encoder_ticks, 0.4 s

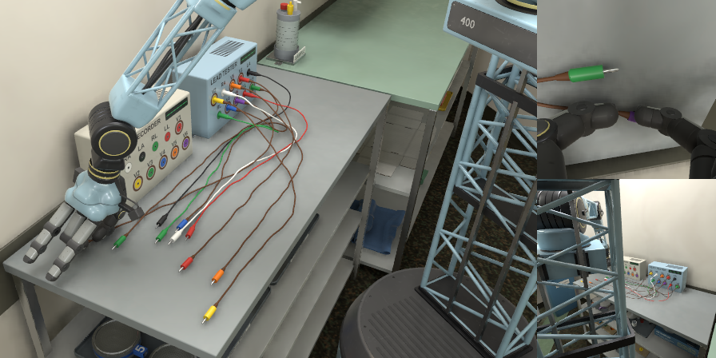R joints 14 82 -1 59 -5 23 -40, 926 -244 9, 26 -12 -96, 85 51 16, 16, tips 0 -21 158, 30 125 157, 0 19 160, -30 124 157. Torso joints 756. Base. Camera 1052 678 790, -42 -70 -57, -87 49 4
2212,2977,2036,2725,1995,2308,1591,16,0,-21,158,30,125,157,0,19,160,-30,124,157,756,0,0,2048

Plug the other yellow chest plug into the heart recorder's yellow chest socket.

2215,2954,2041,2749,1994,2303,1587,31,0,-31,159,30,125,157,0,27,161,-30,125,157,756,0,0,2048
